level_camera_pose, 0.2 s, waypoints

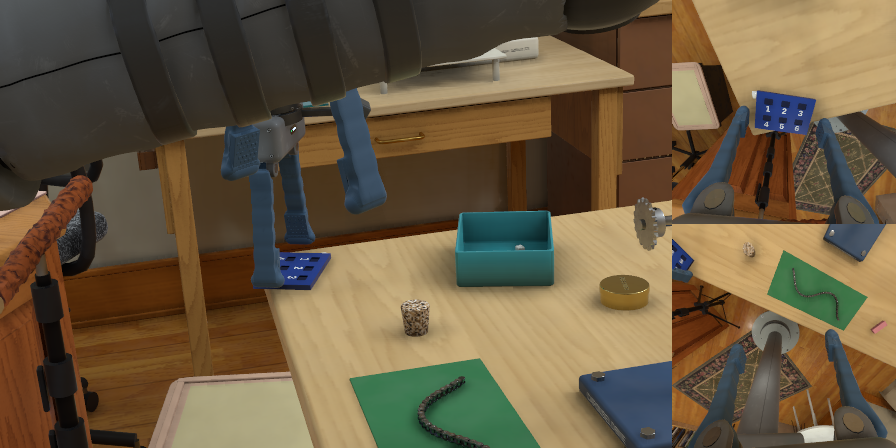R -47 253 803, 0 100 0, 70 0 -71, 124. L -92 445 1138, 0 100 0, -25 0 -97, 106. Camera 468, -3 34 94, 100 8 0
R488563451500600500570500429124 L477611535500600500475500403106

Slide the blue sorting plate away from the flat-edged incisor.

L477613535
